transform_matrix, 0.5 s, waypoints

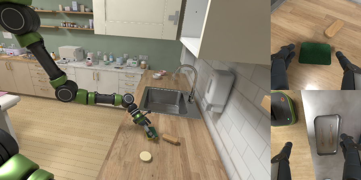R 600 -220 945, 0 0 -100, 100 0 0, 126, tips 0 -75 146, 12 74 147, -12 74 147. L 694 368 961, 61 22 -77, 34 -94 0, 112, tips 0 65 147, 12 -64 148, -12 -64 148. Camera 703 -383 1568, -14 90 -42, 98 18 5
right matrix: 0.000 1.000 -0.002 0.600 1.000 0.000 -0.001 -0.220 -0.001 -0.002 -1.000 0.945; gripper: 0.126; thumb: 0.000 -0.075 0.146; index: 0.012 0.074 0.147; middle: -0.012 0.074 0.147
left matrix: 0.721 0.336 0.605 0.694 0.257 -0.942 0.216 0.368 0.643 0.000 -0.766 0.961; gripper: 0.112; thumb: 0.000 0.065 0.147; index: 0.012 -0.064 0.148; middle: -0.012 -0.064 0.148

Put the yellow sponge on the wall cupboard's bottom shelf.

right matrix: 0.000 1.000 -0.001 0.600 1.000 0.000 -0.001 -0.220 -0.001 -0.001 -1.000 0.945
left matrix: 0.718 0.336 0.609 0.696 0.255 -0.942 0.219 0.368 0.647 -0.002 -0.762 0.933; gripper: 0.105; thumb: 0.000 0.058 0.148; index: 0.012 -0.059 0.148; middle: -0.012 -0.059 0.148
